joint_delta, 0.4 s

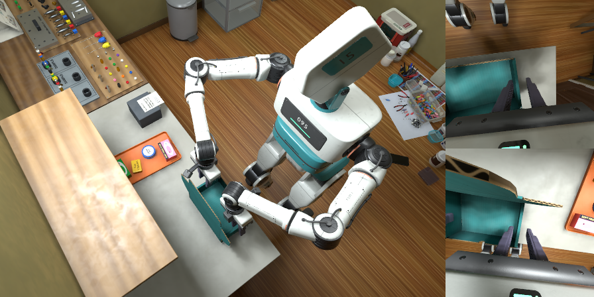R joints 97 30 -101 96 -85 82 -115, 472 -118 894, 1 0 -100, -1 -100 0, 36. L joints 96 17 -106 86 -89 89 -111, 479 110 872, 0 24 -97, 0 97 24, 36. Torso joints 340. Base. Camera 752 281 2120, -31 -34 -89, -80 60 4

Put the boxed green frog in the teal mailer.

R520653490623399452475500 L491599569444620511522500 B500500500
